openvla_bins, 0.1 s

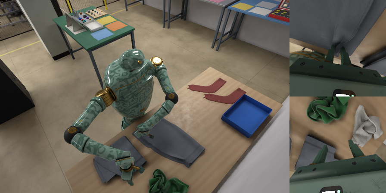R -69 462 925, 18 75 63, -14 66 -74, 67. L -35 280 1286, -13 28 95, -73 62 -28, 20. Base. Camera 1975, -6 -66 -75

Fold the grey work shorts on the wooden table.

128 128 128 128 128 128 155 127 128 128 127 129 127 70 128 128 128
